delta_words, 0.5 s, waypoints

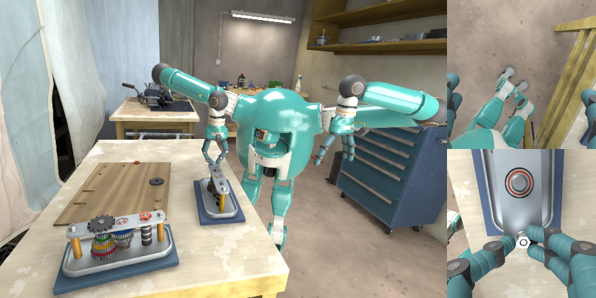R -9 377 851, 0 100 -1, -98 -1 -18, 11, tips 0 -15 145, 12 13 146, -12 13 146. L 394 286 727, 0 100 0, -90 0 -43, 126, tips 0 75 145, 12 -74 147, -12 -74 147. Base. Camera 503, 3 36 93, 100 -7 0

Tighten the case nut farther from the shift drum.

R left 1 up 1 away 2 ccw 62 open 3t500499500i500502500m500502500 L right 0
